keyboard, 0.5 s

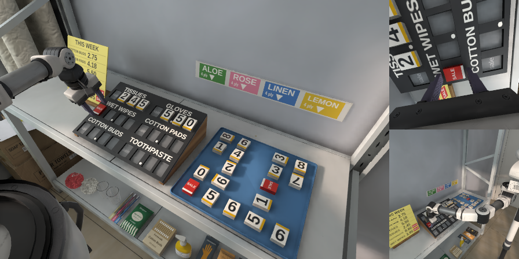R -358 487 683, 16 95 26, -50 30 -81, 54. Base. Camera 567, 2 66 75, 100 -2 0

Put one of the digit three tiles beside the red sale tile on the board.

> d96 r36 s45 k3 j2
